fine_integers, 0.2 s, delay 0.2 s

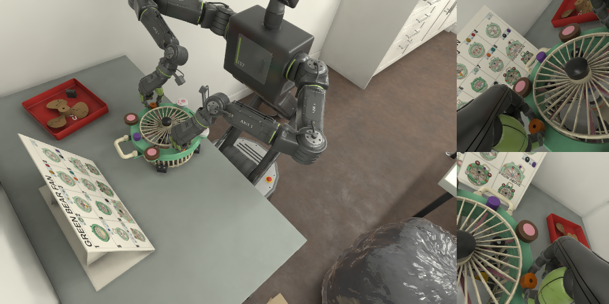R 445 -176 132, -2 0 -100, 92 -40 -2, 10, tips 12 28 124, 15 62 125, 6 44 71, -10 40 62, -21 39 56. L 493 49 134, 0 0 -100, -86 51 0, 7, tips 16 -33 125, 15 -66 125, 6 -43 71, -10 -40 63, -21 -39 57. Base. Camera 921 537 962, -50 -35 -79, -68 72 12
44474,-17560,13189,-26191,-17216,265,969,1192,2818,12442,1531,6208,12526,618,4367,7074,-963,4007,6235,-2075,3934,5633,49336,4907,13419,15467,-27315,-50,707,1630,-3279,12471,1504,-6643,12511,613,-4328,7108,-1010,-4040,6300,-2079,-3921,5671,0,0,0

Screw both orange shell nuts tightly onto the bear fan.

44533,-17472,13300,-27353,-15482,207,1320,1209,2509,12432,1526,6540,12533,620,4370,7189,-972,4001,6364,-2170,3932,5698,49406,5028,13429,13697,-28210,44,1069,1686,-2942,12480,1502,-6965,12536,616,-4324,7223,-1004,-4032,6423,-2073,-3918,5700,5,-1,3
